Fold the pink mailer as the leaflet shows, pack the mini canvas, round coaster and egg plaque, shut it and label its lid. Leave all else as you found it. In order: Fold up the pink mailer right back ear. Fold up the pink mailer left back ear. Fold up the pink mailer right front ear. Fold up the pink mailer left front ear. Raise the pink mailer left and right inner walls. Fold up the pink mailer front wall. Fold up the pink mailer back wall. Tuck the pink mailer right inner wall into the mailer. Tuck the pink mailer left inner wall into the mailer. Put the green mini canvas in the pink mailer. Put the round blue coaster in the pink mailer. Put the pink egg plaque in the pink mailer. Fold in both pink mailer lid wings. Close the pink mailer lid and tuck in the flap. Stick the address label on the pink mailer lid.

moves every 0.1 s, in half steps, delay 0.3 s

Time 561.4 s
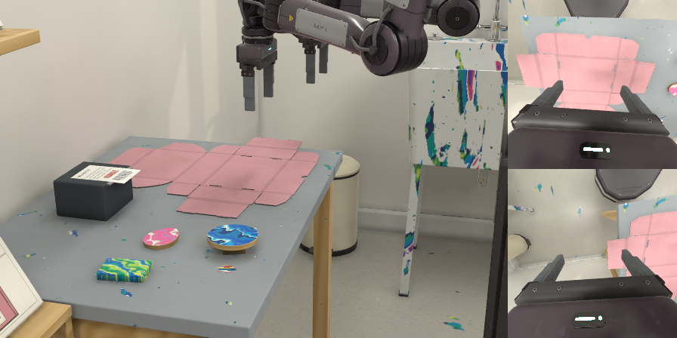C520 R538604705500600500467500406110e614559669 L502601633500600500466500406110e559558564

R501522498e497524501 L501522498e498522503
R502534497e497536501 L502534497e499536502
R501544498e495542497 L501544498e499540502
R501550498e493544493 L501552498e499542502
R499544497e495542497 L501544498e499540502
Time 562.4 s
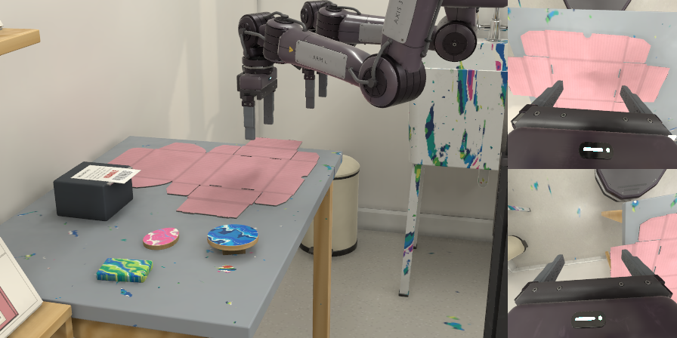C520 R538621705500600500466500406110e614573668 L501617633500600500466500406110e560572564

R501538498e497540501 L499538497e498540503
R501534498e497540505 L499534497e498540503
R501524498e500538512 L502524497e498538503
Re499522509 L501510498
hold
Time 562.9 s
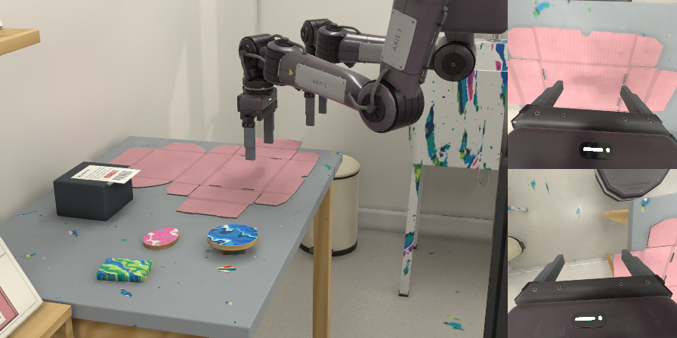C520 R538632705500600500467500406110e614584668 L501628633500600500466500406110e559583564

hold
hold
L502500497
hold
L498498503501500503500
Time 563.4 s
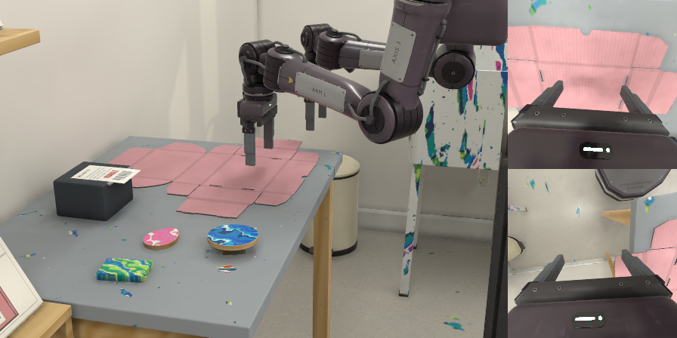C520 R538634705500600500467500406110e615589669 L501631633500600500466500406110e559588564

L487492516503502509500
L473482535507504519500
L462474554511506527500
L455462573516510534500
L452454591521514538500
L461448603525516538500e432474508
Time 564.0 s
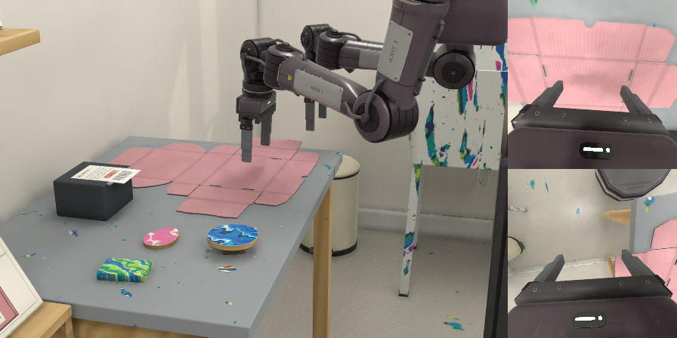C520 R538634705500600500467500406110e614589669 L498629637493600502465499406110e556588564

L474446609529520536500e420466505
L490454606531526530500e420460502
L508468594530530520500e421454501
L521484574525532509500e421444501
L526504544516532498500e422438499
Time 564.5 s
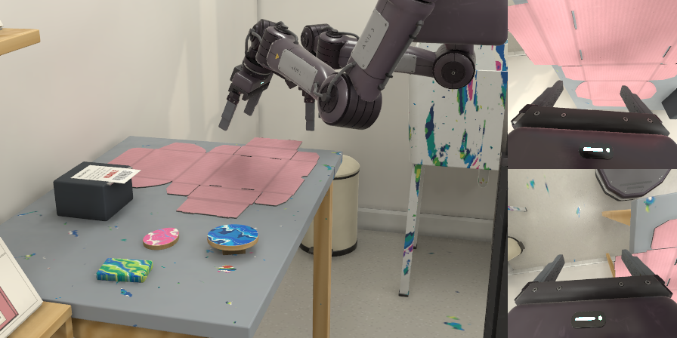C520 R538634705500600500467500406110e614589669 L487617663462589525452504412110e539581566

L524524511505528489500e426434499
L515538477493520481500e433432497
L503544447485510476500e441430495
L490542424479502474500e449430493
L480534410475496476500e458434494
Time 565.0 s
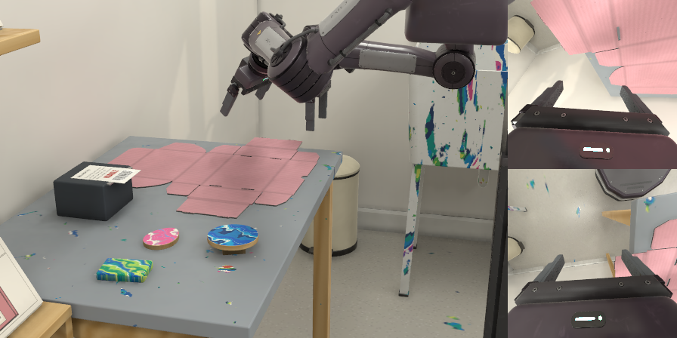C520 R538634705500600500467500406110e615589669 L491614680465579550431514429110e518566566

L475524407474490478500e467442495
L476516413476486482500e473450497
L481508427480486487500e481460500
L485502447485488490500e489474498
L491500470492494495500e495486504
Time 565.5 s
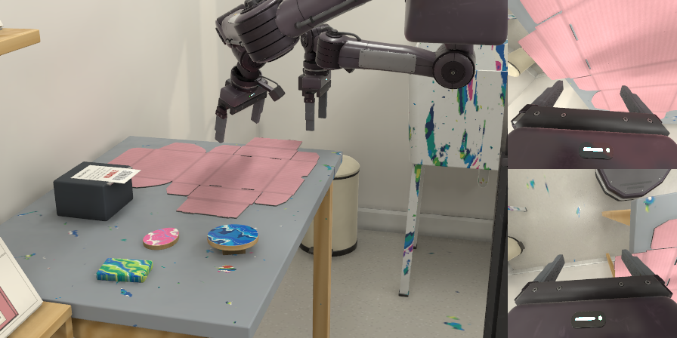C520 R538634705500600500467500406110e615589669 L488625663484592536432517429110e505548564

Le499494504
hold
hold
hold
hold
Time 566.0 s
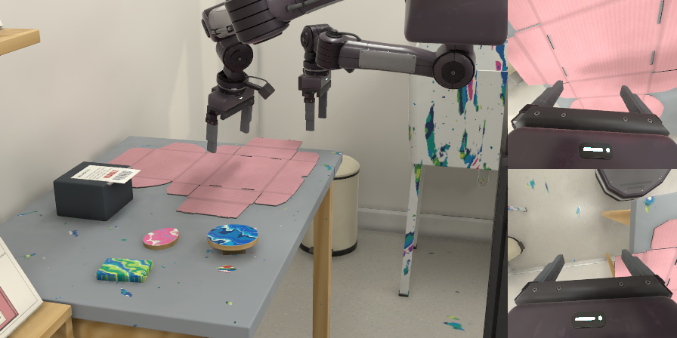C520 R538634705500600500467500406110e615589669 L484627649491597522441512421110e502542563

hold
L502498497
L503496495
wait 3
R498498499502500501500
R487492508508498503500
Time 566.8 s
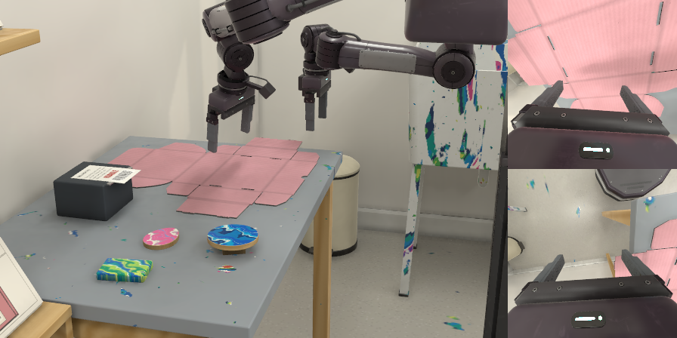C520 R538634705500600500467500406110e615589669 L484626649491597522440512421110e502542562

R467482524518496505500
R445470543531492508500
R421454556540488512500e475492546
R397438559548486522500e470488552
R374420554553482532500e466478564
R356404542554476538500e464470570
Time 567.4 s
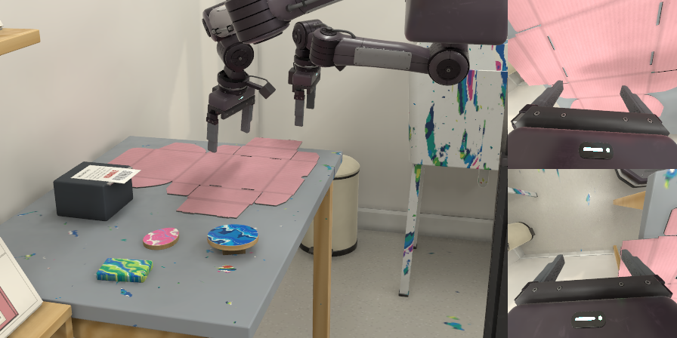C520 R529629712495598517471515406110e612588674 L484626649491597522440512421110e502542562

R345396521551470546500e463462574
R349398494544462550500e468454575
R360410466531454547500e472448575
R384436443519450541500e479442572
R415466432505448532500e486436569
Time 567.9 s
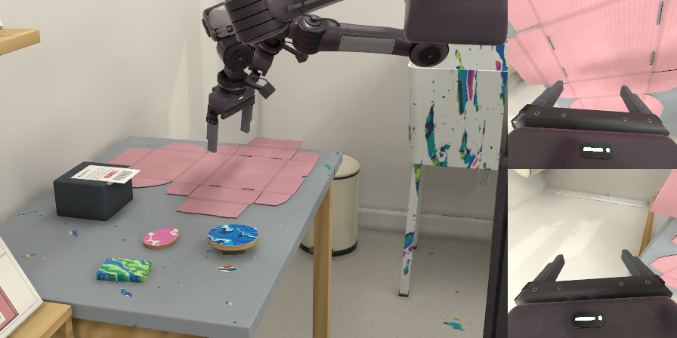C520 R491606724458572555478551417110e604581693 L484626649491597522440512421110e502542562

R450498434493448517500e492432564
R484526444485454505500e497432555
R515546459478462493500e502436549
R539556478476472482500e504440541
R550556492477480477500e508448532
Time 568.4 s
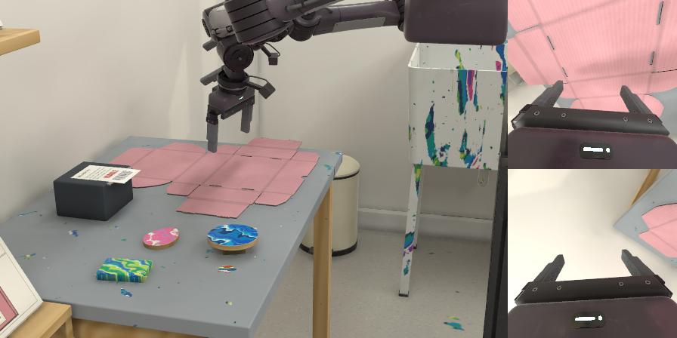C520 R467596709420551531501554416110e599564713 L484626649491597522440512421110e502542562

R554548502477488477500e506458523
R552540505480494480500e506468516
R539526506488498485500e502478511
R522512503494500491500
R510504499
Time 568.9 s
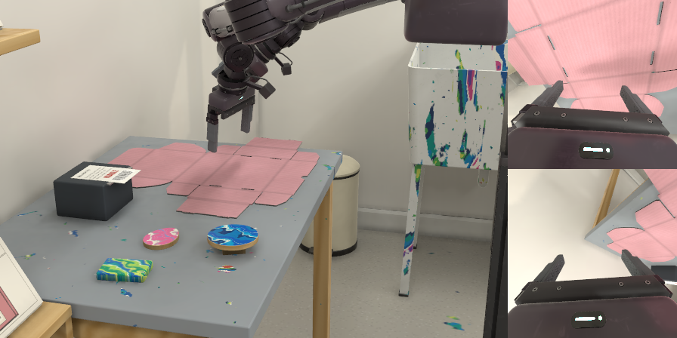C520 R478611706426567503525532409110e602548723 L484626649491597522440512421110e502542562

hold
hold
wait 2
R515504484495512485480
R531512470491526470460 L500498493500498500477
R536514464490532465460 L491496473495492497500
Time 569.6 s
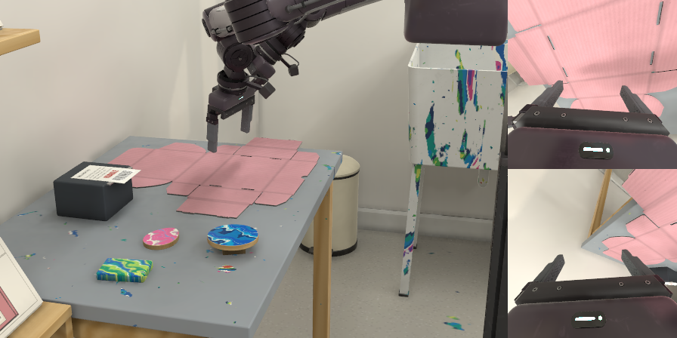C520 R482614707430571500527527408110e603545725 L484626649491597522440512421110e502542562

R537516465490534465460 L482494450487484494460
R536516466490532465460 L477494440486480493460
R536516466490532465460 L479494441486482493460
R536516466490534465460 L479494441486482493460e494480498
R532520469490534465460e425502468 L479494441486482493460e489468502
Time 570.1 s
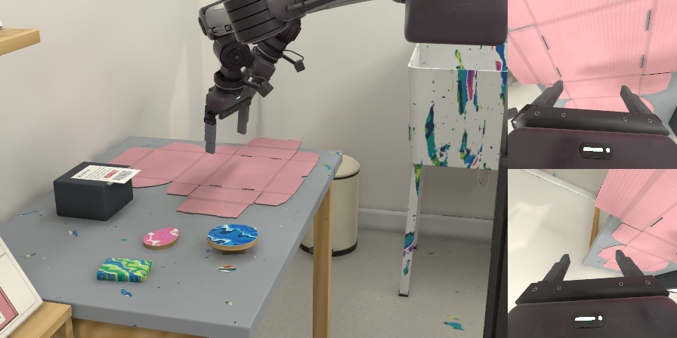C520 R489617701450586507511514402080e595548723 L482626644492598517446510416109e501542561

R515534474488534463460e410488462 L473500442484482495460e490464508
R493548481488532463470e397482449 L466510449487482494460e495476518
R471552493493524471500e399476443 L457532472491488496460
R455552504495516482500e406474439 L452554493495494497463
R454544508496512488500e417476434 L456558505e522514576
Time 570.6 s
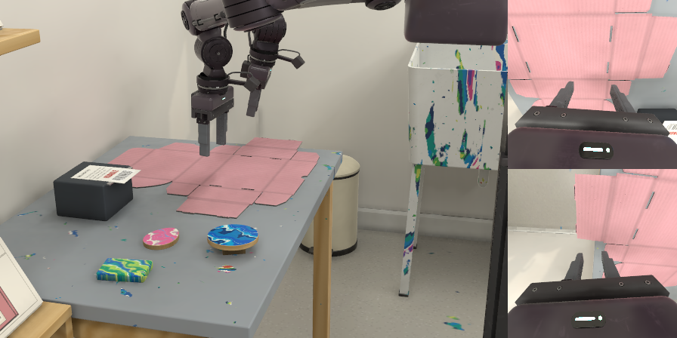C520 R496624693483598507482504402030e577550715 L475625628496600502462500408063e499536559

R476522508 L476532504499498502500
R495504504 L493504500
hold
hold
hold
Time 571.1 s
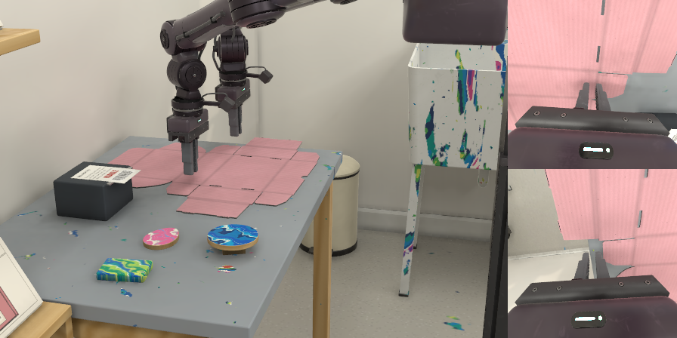C520 R486637693502600503468503405012e556544701 L463637625500600497468497405012e502537571

hold
hold
hold
hold
hold
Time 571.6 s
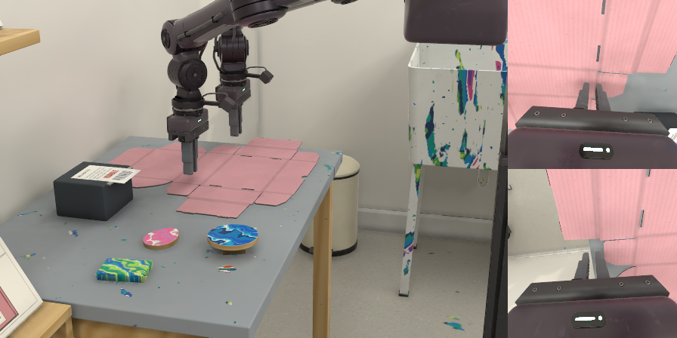C520 R487637694501600503468503405012e556544701 L463637625499600497468496405012e502537571

hold
hold
L505496496
hold
hold
R502500497 L504502498
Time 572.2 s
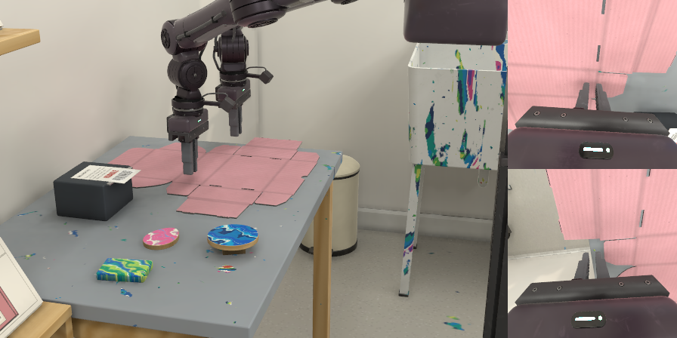C520 R487637694501600503468503405012e556544701 L463637625499600497469496405012e502537571

R502516497 L502516497
R502532497 L501528496
R502530497 L501526496
R499518497 L502516497
R503506499 L505508496
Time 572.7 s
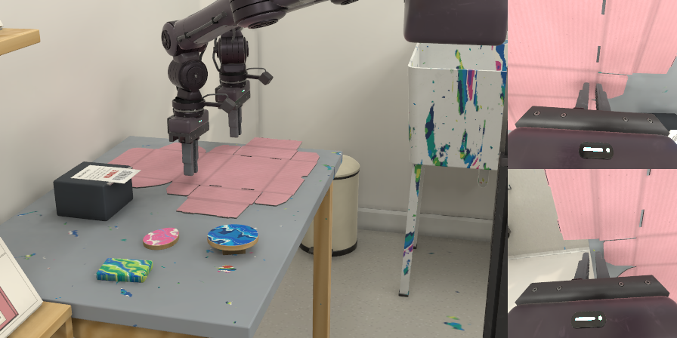C520 R486638694501600503468503405012e555545700 L464638625499600497468496405012e502537572

hold
hold
R500502486 L504506498
R495500475 L504508498
R495490475
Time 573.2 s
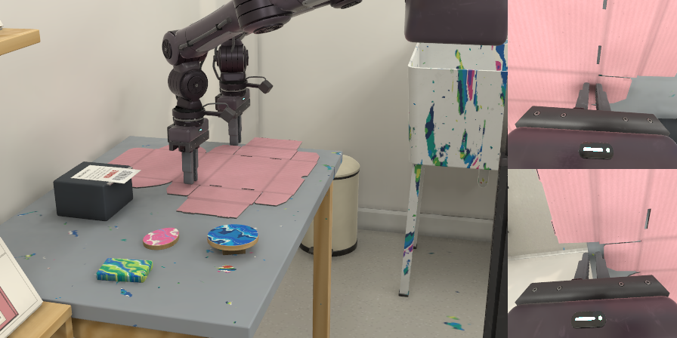C520 R486642693501600503468503405012e554546698 L463642625498600497469497405012e504540574

R498478484
R496462481 L504508498
R493452474
R491452466
R489456462
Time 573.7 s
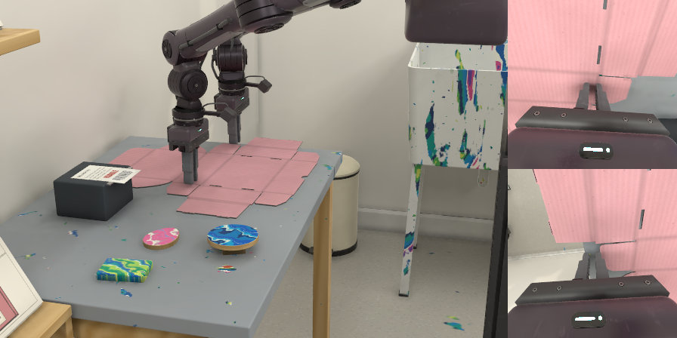C520 R486641691501600504468504405011e554546697 L463642625499600496468496405011e504540574

R495466478
R503482502e499484509
R512506529e505484515
R515528543
R510552528
